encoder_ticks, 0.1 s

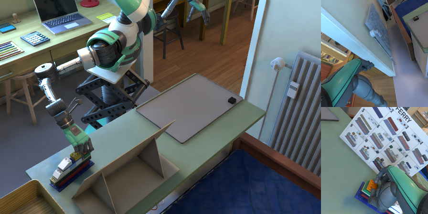R joints 118 137 -92 98 97 -67 -29, 224 -683 80, 0 -1 -100, 97 -23 0, 8, tips 18 31 106, 18 62 108, 6 45 62, -10 43 56, -22 42 51. L joints 7 56 56 129 75 -111 10, 362 436 210, 0 0 -100, -100 0 0, 96, tips 15 12 123, 21 -106 124, 4 -106 125, -13 -107 122, -28 -104 102. Torso joints 165. Base. Camera 876 -1442 1115, -29 71 -64, 92 38 1
3395,3604,1004,3160,3147,1287,1721,8,18,31,106,18,62,108,6,45,62,-10,43,56,-22,42,51,2133,2686,2687,3516,2905,785,2162,96,15,12,123,21,-106,124,4,-106,125,-13,-107,122,-28,-104,102,165,0,0,2048

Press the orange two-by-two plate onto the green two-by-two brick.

3397,3605,998,3160,3146,1292,1719,0,18,34,104,19,57,106,6,45,63,-10,42,57,-22,42,51,2133,2686,2687,3516,2905,785,2163,96,15,12,123,21,-106,124,4,-106,125,-13,-107,122,-28,-104,102,165,0,0,2048
